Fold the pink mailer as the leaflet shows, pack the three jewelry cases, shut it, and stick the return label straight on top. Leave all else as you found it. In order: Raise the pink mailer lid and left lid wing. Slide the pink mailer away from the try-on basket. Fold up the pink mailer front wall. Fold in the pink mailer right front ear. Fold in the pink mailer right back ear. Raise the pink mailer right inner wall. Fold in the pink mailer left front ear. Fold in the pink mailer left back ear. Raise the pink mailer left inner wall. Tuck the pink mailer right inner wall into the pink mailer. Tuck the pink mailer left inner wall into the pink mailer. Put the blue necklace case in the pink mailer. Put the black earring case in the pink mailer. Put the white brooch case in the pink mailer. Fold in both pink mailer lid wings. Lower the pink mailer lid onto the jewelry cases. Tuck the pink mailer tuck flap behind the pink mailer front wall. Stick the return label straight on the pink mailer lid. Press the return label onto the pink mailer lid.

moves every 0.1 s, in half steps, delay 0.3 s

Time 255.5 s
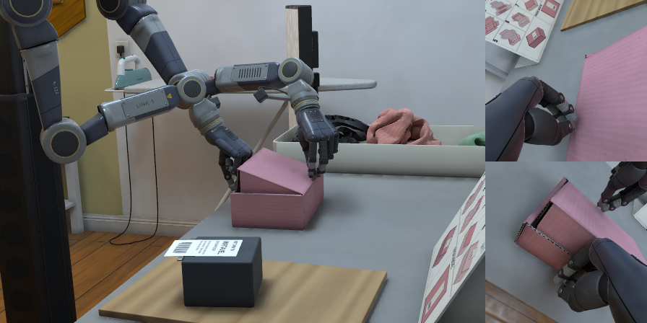C512 R492600650490599503595511472000t516541622i524550626m505547624r490542560l479540555e401566629 L537591637501600499467501594000t514455623i524448625m506447625r490459560l479460554e466550702

L492508503
L482476506501498502500
Rm500503501 L466442509498492501500m500502499
L447430514492482496500
R487510500 L426448520489476496500
R457494493499498496500i499498499 L415482521492480496500i499501500
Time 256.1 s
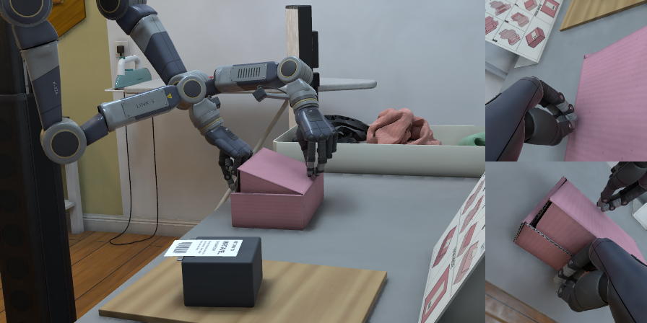C512 R493600650490599503595510472000t516541622i524550626m506546624r490542560l479540555e401566629 L535587638500600499466501594000t514455623i524447625m506447625r490459560l479460554e464552704

R430472481495498484500 L416510520496488498500
R432448459494500479500 L439522512497494500500
R452442436496500485500 L468526507i500502499
R472446423498500491500 L485532504
R486448417498500494500 L492536503
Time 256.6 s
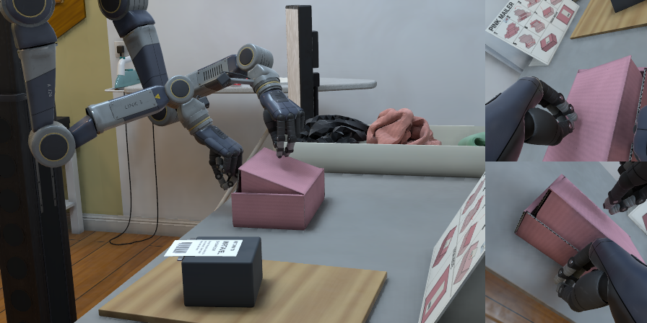C512 R484596647498600501596502473000t516541622i524550625m506549625r490542560l479540555e388567623 L516581642504600492452509587000t514455623i524447626m506448625r490459560l479460554e445563712

R487448416498500494500 L494534502
R487450416m500499500 L494530502
R489458412499500498500t501501500 L494526502t500491497i498505499m500504498
R493464407 L496520501t501484493i497508497m500508496r500500499
R496472404501500504500 L498514501t501491497i498505498m500505498r500499497l500499498
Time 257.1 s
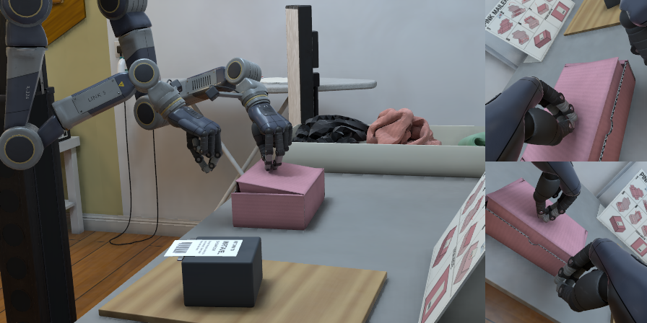C512 R478582627506600499596494472000t516542622i524550625m506549625r490542560l479540555e380566621 L513588643504600492451509587000t515455623i524448625m506448625r490459560l479460554e441564714

R499478404501500507500 Lt501494498i499504498m500503498
R500482403502500509500 L498506501t502486494i498507497m499507496l500499498
R498484410502500509500 L500498503t502482492i498509496m499509495r500499498
R497488444e552496505 L501466512499500498500l500499499
L504434528496502498500t503483493
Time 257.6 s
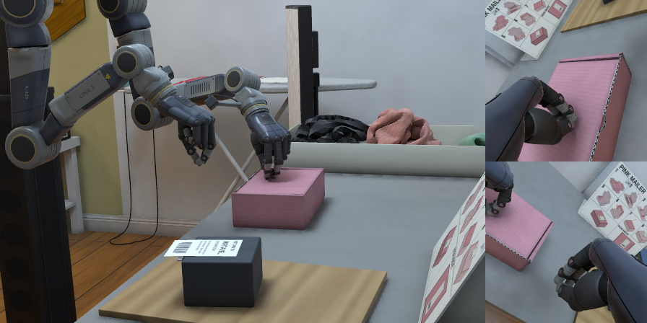C512 R476573599503600499596497472000t516541623i524550625m506548625r490542560l479540555e392567626 L512593643504600492451509587000t514454623i523448625m506448625r490458558l478459552e439565715

L506438556492504496500
R497498502 L510462581488504494500
L512478593485506494500
L513482594485506494500
L513484594487506493500
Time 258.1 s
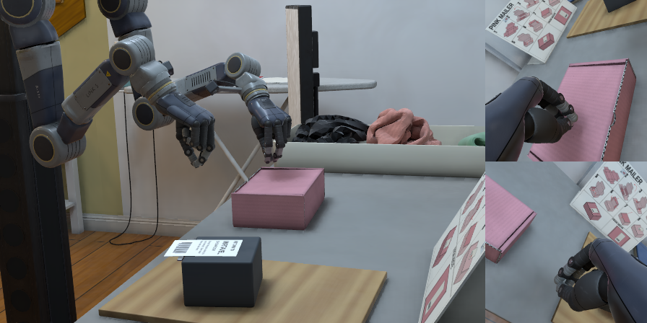C512 R476571589500600500596500473000t516541623i524550625m506548625r490542560l479540555e399566626 L513582652506599488453514587000t514451622i524448625m504448624r490457556l478458551e438565717

L513486594487506493500t503488495i498508497m501507497r500499498l500500499
L513486594485504494500t501497498i499503499m501503499l500499498
L512486587485504494500t500502500i499500500m501500500l500500499
L508490555i500501500r500501502l501501502
Lr500502504l501502503
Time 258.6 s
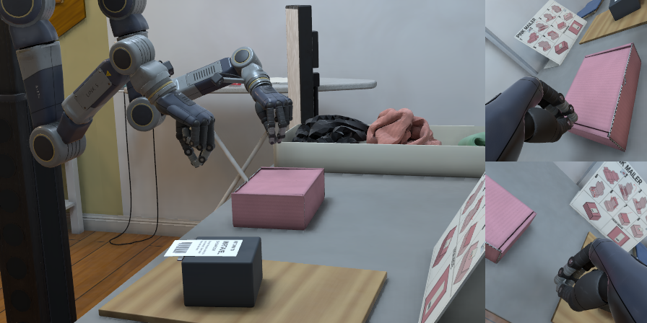C512 R476571589500600500596500472000t516541623i524550625m506548625r490542560l479540555e399566626 L517578674512596475459528587000t514451623i524448625m504448625r490457556l478458551e434566720

Lr500502504l501501503
Li499501499l501501502
L497500500r500500502l500501502
hold
Ll500500501
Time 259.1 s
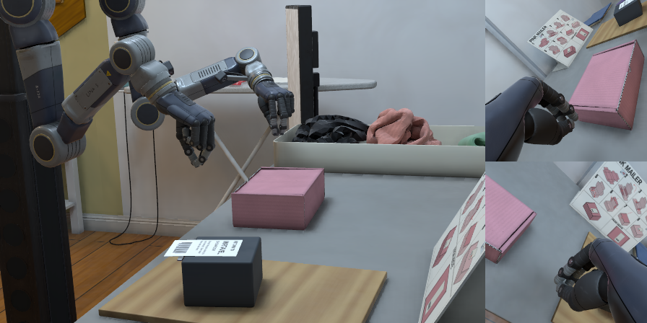C512 R476571589500600500596500472000t516541623i524550625m506548625r490542560l479540555e399566626 L519576686514594469461534586000t515455623i525448626m505447625r490458559l478459553e435566721

R497500500
hold
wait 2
R494498459498498494500t501499500i500501500m501503500 Lr500501500
R490496419497494487500t500488502i501507501m501514502r500500502l500500502
R488496403498494484500t500477501i501522501m501524501r500500503
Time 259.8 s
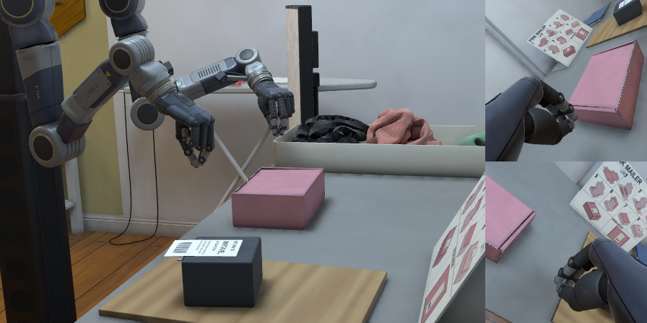C512 R476571589500600500596500472000t516541623i524550625m506548625r490542560l479540555e399566626 L519576686514594469461534586000t515454623i524447625m505447625r490458560l478460555e435566721

R486498401498494484500t500476501i501527501m500525500r500500502
R489496402496494485500t500484500i500518499r500500502l500500502
R490496403496494485500t499493500i499508499r500500502
R489496405496496485500
R486498404496496485500r500499501l500499501 Li499502500
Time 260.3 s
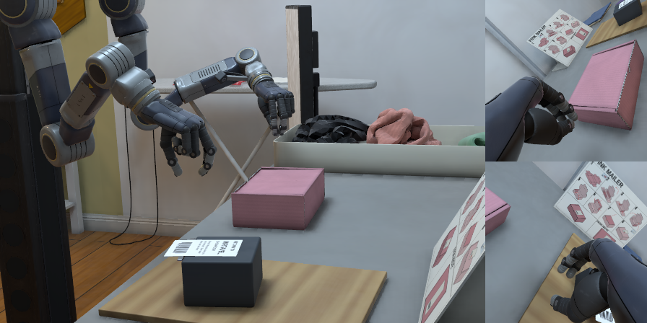C512 R474570564513599498597487478044t516517624i525576626m506576625r490542563l479540557e407565622 L519576686514594469461534586000t515454623i524447625m505447625r490459560l478460555e435566721

R486496404496494485500t500501500r500499501
R488496403496494485500 Lt500499499
R489500405496496485500r500499501l501500501
R489510412496496485500e526468439 Li500502499
R492540438497496490500e512482463
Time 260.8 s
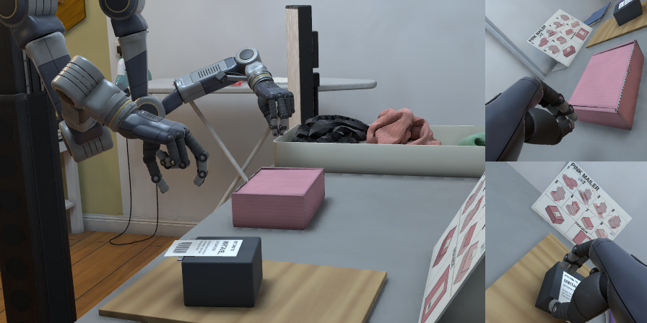C512 R472570538526596497595473484047t516515624i524578626m506578625r490541565l478539559e420559608 L519576686514594469461534586000t514455623i524447626m505447625r490459560l478460555e435566721

R495564468496498495500
R497548490
R497516500
hold
hold
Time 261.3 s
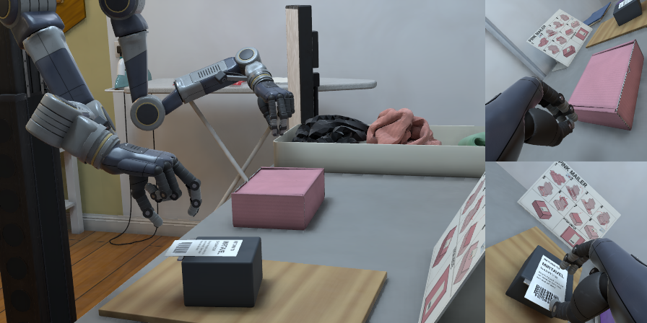C512 R471580523534594496593466487047t516516624i524578626m506578625r490540566l479539560e422555599 L519576686514594469461534586000t514455623i524448625m505447625r490459560l478460555e435566721

hold
hold
R500520503
R498540501
R498550501
R500544500
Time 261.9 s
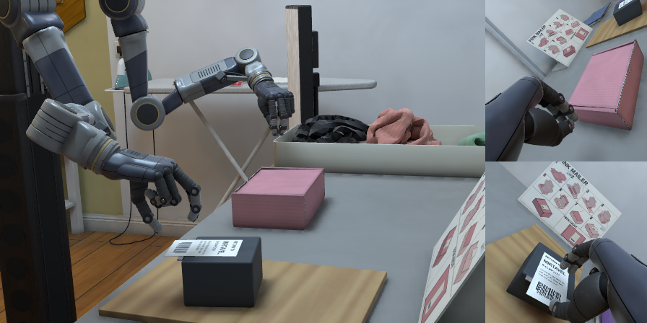C512 R471580523534594495593466487047t516516624i524578626m506578625r490540566l479539560e421556600 L519576686514594469461534586000t514455623i524448625m505447625r490459560l478460555e435566721

R507526499
R516508498
R522498498
R522494498
R513496500
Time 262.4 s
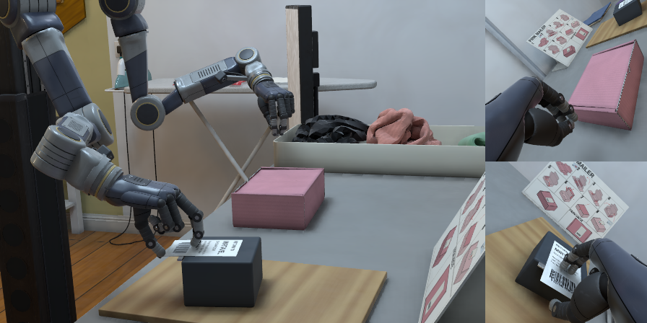C512 R471591523534594495593466487047t516516624i524578626m506578625r490540566l479539560e420556600 L519576686514594469461534586000t514455623i524448625m505447625r490459560l478460555e435566721

Lt500498500
hold
hold
R497492502t499504501i500495500m500496500
R497486502i500494500m500495500
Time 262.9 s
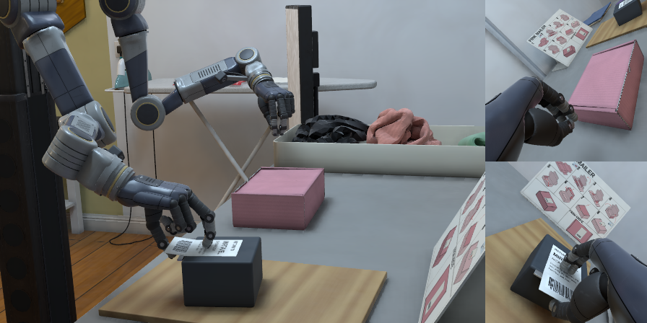C512 R476591522534594495593466487047t516516624i524578626m506578625r490540566l479539560e422555599 L519576686514594469461534586000t514455623i524448625m505447625r490459560l478460555e435566721

R495484504t500505500i500494500m500495500
R492486503t500505500i500494500m500495500
R490490503t500505500i500494500m500495500
R488492501t500505500i500493500m500495500
R490496503t500505500i500493500m500495500
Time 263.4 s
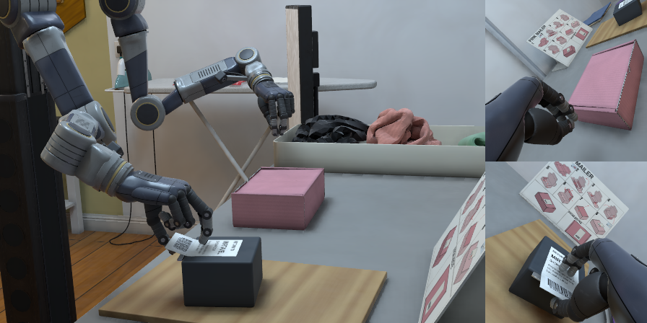C512 R475588522534594495593466487036t515520625i524571626m506572625r490540566l479539560e422555599 L519576686514594469461534586000t515455623i524448625m505447625r490459560l478460555e435566721

R490500503t500506500i500493500m500495500
R490502503t500506500i500493500m500495500
R491502502t500505500i500493500m500495500
R491502502t500506500i500493500m500495500
R491500502t500506500i500493500m500495500
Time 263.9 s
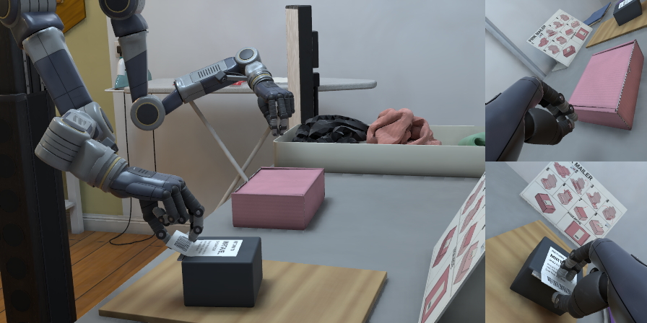C512 R473587523534594495593466487021t515527625i524562626m506565625r490540566l479539560e421556600 L519576686514594469461534586000t515455623i524448625m505447625r490459560l478460555e435566721

Rt500506500i500497499m500495500
R497500502t500502499m500495499
Rm500497500
Rt500510497i498492498m500497498r500500499l500500499
Rt501516496i497489497m500495497r500500497l500500497
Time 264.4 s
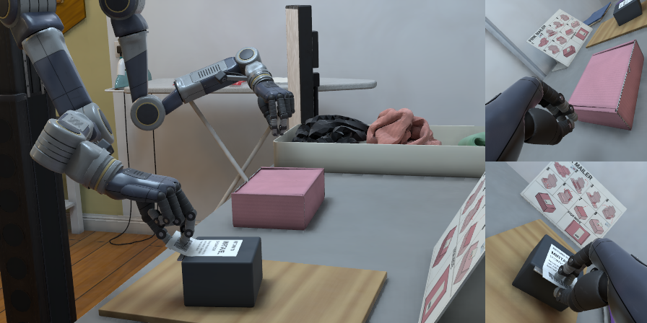C512 R471588523534594495593466487007t515534625i525556627m506557626r490540566l479539560e420556600 L519576686514594469461534586000t515455623i524448625m505447625r490459560l478460555e435566721

Rt500512497i498491498m500496498
R498502501i498491497r500500497l500500497
R501496502i497489496m499495498r500500497
R506486501501500502500t501511497l500500498 Lt500499499
R514476499502500506500
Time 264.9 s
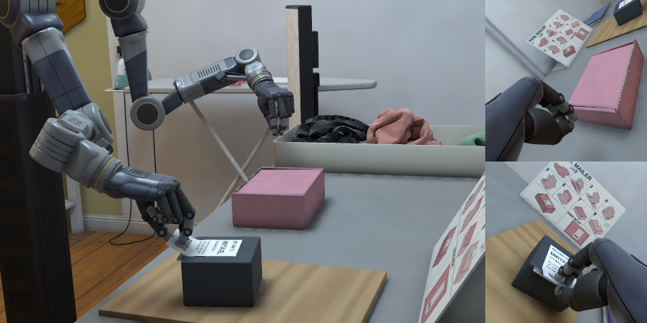C512 R471587523534594495593465487003t515537624i525555627m507556625r490540564l479539557e420556600 L519576686514594469461534586000t515455623i524448625m505447625r490459560l478460555e435566721

R523464497503500513500t501511497i497489496m500497499r500501498l500501498
R536450497502500522500t501511496i497489496m500496498
R548440496502500529500t501512495m500495498r500501498l500501498
R555432492505500532500t501513495i497488495r500501498l500501498
R555424495503500530500t501514495m499495498e555436460
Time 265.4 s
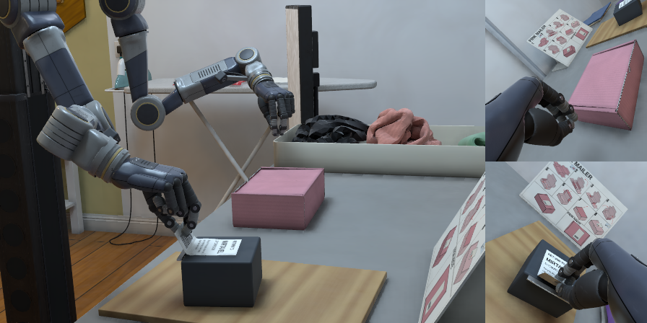C512 R475582522528596497595472486000t515541624i524552626m506553624r490540560l478540554e424553597 L519576686514594469461534586000t515455623i524448625m505447625r490459560l478460555e435566721

R546420510502500522500
R539424530i497491496m499494497r499501498l500501499
R530450561499502496500
R526480589497504487500
R523498601496504482500 Lt500498500
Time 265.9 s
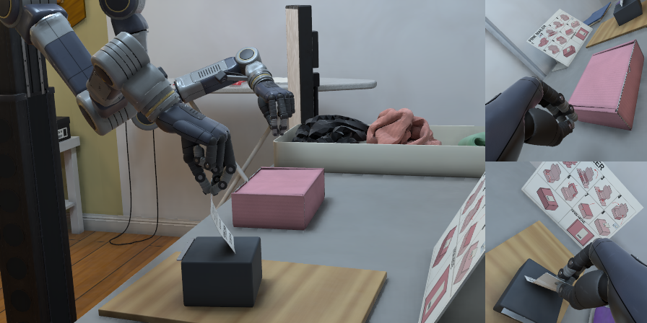C512 R487565522504600499599496486000t515541624i524549625m506553625r490541558l478541552e435541590 L519576686514594469461534586000t515455623i524448625m505447625r490459560l478460555e435566721

R522502602498502481500 L502500496499502498500
R522504600498502481500 L518500465493514498500
R522506600498504481500 L535502432488526497500
R523508601498504481500e450540572 L544504417486530495500
R522508600498502481500 L544504417486530495500
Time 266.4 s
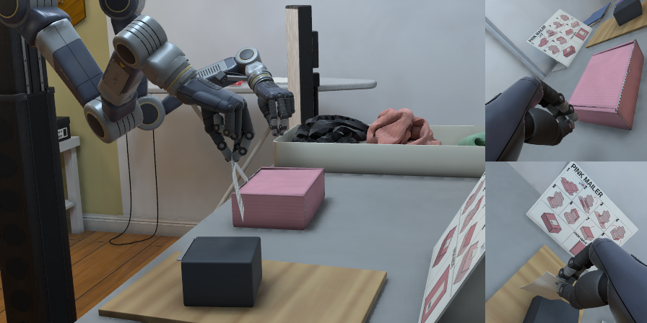C512 R495558544515599497597485483000t514541624i523550625m505553625r490542556l478542551e433550606 L519576686514594468462534586000t514455623i524448625m505447625r490459560l478460555e435566721

R522508600496502482500 L544502417483530495500
R522508600496504482500 L541502422485528497500
R522508600496504482500 L523500452490518497500
R522510600496504482500
R522510600499504486500 L497498500
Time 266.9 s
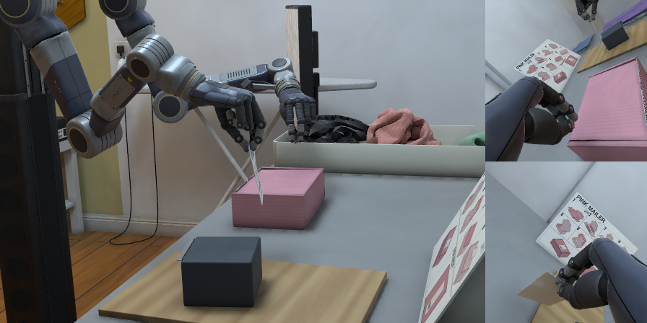C512 R503560571532595493593468481000t514541624i523550625m505553625r490542556l478542551e417562624 L531577664506589454487546588000t514455623i524448625m505447625r490459560l478460555e453560717

R522510600499502488500
R524512598499502493500
R525514600500504497500
R526514599
R526512599500504500500
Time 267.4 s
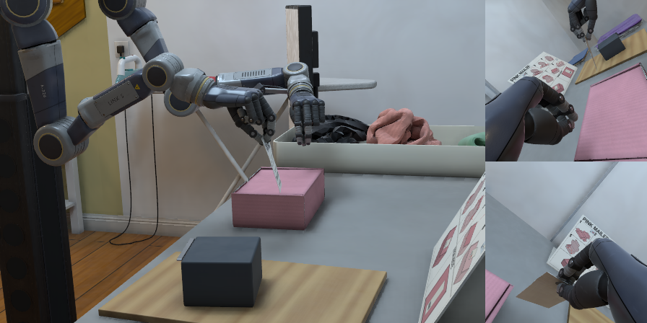C512 R510563598545589489586454479000t514541624i523550625m505553625r490542556l478542551e399566628 L533577658503587450494550586000t515455623i524448625m505447625r490459560l478460555e459557715

R524512598500504500500
R522510592
R512506554500502500500
R504500518
hold
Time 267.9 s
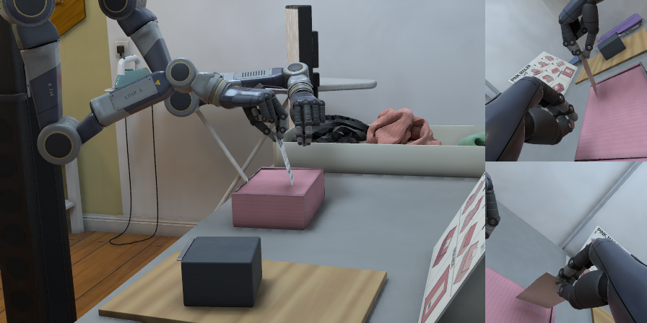C512 R517566625545588487585453476000t514541624i523550625m505553625r490542556l478542551e400566631 L534577658503587450494550586000t514455623i524448625m505447625r490459560l478460555e459557715

R496498498
hold
hold
hold
R498500497
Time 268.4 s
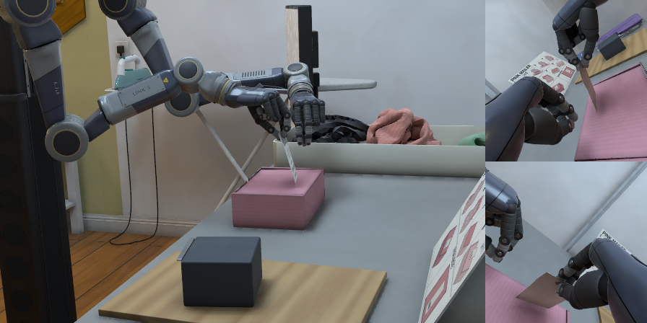C512 R519567632545588487585453476000t514541624i523550625m505553625r490542556l478542551e402565633 L534577658503587450494550586000t514455623i524448625m505447625r490459560l478460555e459557716

hold
hold
hold
R500504500502508499500 L493504485
R500510500503516498500 L489508470
R500512500504520499500 L487510464
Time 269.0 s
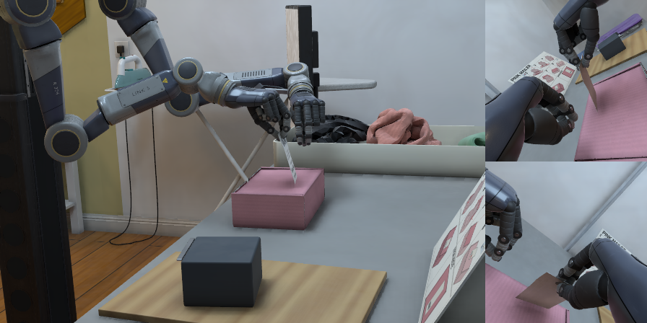C512 R519568632545588487585453476000t514541624i523550625m505553625r490542556l478542551e402565633 L534577658503587450494550586000t514455623i524448625m505447625r490459560l478460555e459557716

R499514498504518499500 L487508464
R491522502502510496500 L487510464
R481530505499504496500 L487510464
R471538508498500494500 L484510464
R465544510498500491500 L484508464
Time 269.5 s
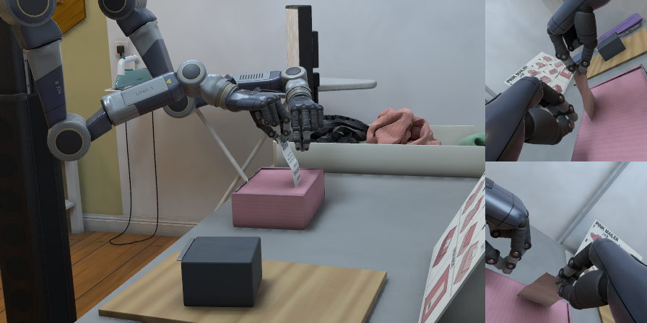C512 R519571632544588484580453463000t514541624i523550625m505553625r490542556l478542551e402565634 L532579650503587450494550586000t514455623i524448625m505447625r490459560l478460555e458558713

R463548508498500491500 L488510466
R466548509498500491500 L488510466
R472540509498500494500 L488512466
R478532507499500496500t501515494r500501499 L488514466
R484522505i498490496 L488514469
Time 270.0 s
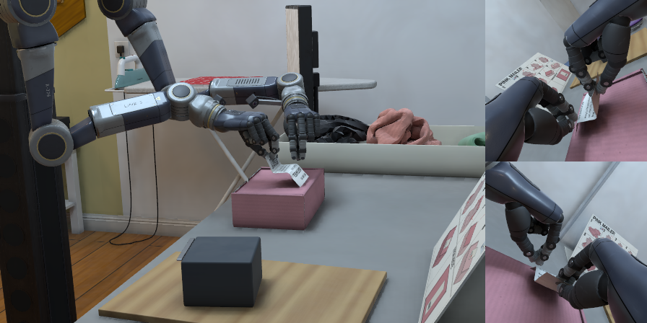C512 R513581634550585482577448463000t514541624i523550625m505553625r490542556l478542551e393567628 L529582641503587450494550586000t515455623i524448625m505447625r490459560l478460555e456558711

R487516503 L489514470
Rm500495498 L495520481
L499526493
L500524500
L498518501
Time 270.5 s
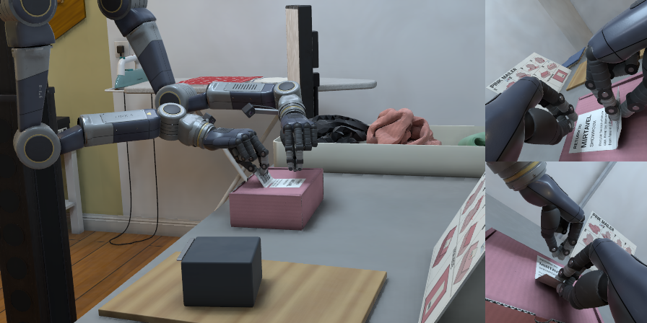C512 R508589635553583482574444463000t514541624i523550626m505553624r490543556l478542551e388567624 L526587632503587450494550586000t515455623i524448625m505447625r490459560l478460555e456558709

L498514501
L498512501
L497510500t501493497i498505498m500505498
Lt502486493i497509496m499509495r500499499l500500499
Lt502484492i497511495r500499498l500499498
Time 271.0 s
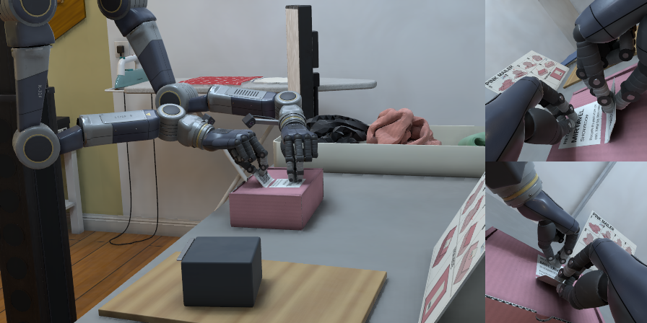C512 R507589635553583481575444463000t514541624i524550626m505553625r490543556l478542551e387567623 L526592631503586450494550586000t515454623i524447625m505447625r490459560l478460555e456557708

L499506498t502486493i498510496r500499497
Lm501508496l501499498
Rt501511496i498492497m500496498 Lr499499498l500499498
Rt500504499i499497499m500499499 Lt503486494
R500500500500500503500t500499500i500501500m500501500
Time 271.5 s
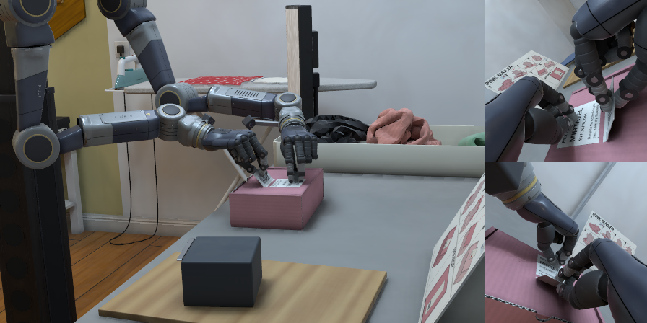C512 R507589635553583481575444463000t514541624i524550626m505553625r490543556l478542551e388567624 L526593631503586450494551586000t514451621i525449625m504448624r490458558l478459552e456557708

R502498499501500504500t500498500i500502500m500502500 Lm501508496r500500499
R503496498501500504500t500497500i501506501m500504500 Lt503486494m501509496
R503496498501500504500t500496500i500505500m500505500
R502496499502500506500t500486500i500513500m500512501r500498504l501498503 Li496509496
R499494498502500506500t500484500i499513500r500499504l501497504
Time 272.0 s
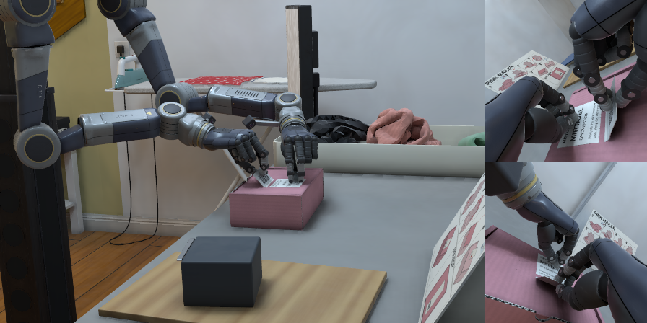C512 R507589635551584482576446463000t514539624i524552626m506555624r490543556l478542551e388567624 L527593631504586449494551586000t515450622i525449625m505448624r490457556l478458551e456557708

R493492501502500506500t501486499i500510499r500498507l500499503
R485490504503500508500t500490499m501502500l501498503
R479490506503500510500i500501500r500500503l501498503
R475490510503498510500r500500502l501499503
R470492511503498513500t500501501r500500502
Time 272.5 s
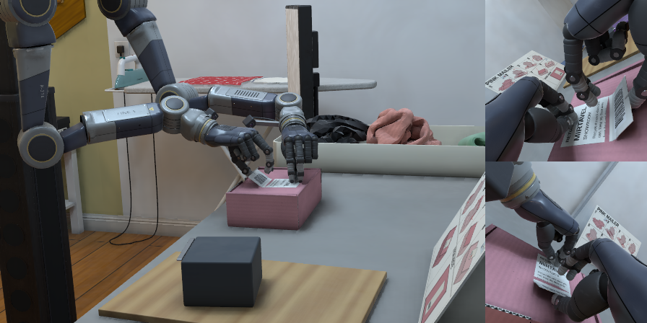C512 R507588635545588483579452462030t516522624i524567625m506567625r490540563l478540555e389567625 L526593631503586449494551586000t515450622i524447625m506448624r490457556l478458551e456557708

R467486510505500516500t500507501r500500502
R464478503505500516500l500500501 L497504502
R455470472503494513500t500505500l500500501 L497492502
R445466439501488512500 L492480503
R441462422502486509500 L462478510t501493497i498507497m500505497r500499498l500499498
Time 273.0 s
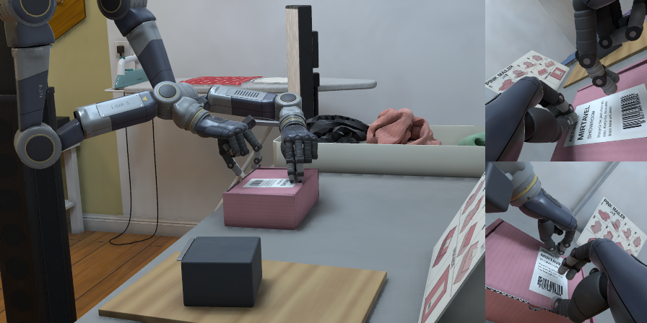C512 R499585637535593487584463461030t515523624i524568626m507567625r490540565l479539558e388567624 L526593631503586449494551586000t515450622i524447625m506448625r490457556l478458551e456557708

R443460418502488509500e454492470 L435488518t500502500i500502499m500501500
R451460414503490510500 L445502515t499503500i500501499m500500501r500500501l501500501
R464462412503490513500 L476512509t500503500i500501500r500501503l501502503
R482468405502494516500 L496518501500502500500r500501504l501502504
R495470402504498518500 L500520500m499500499r500501503
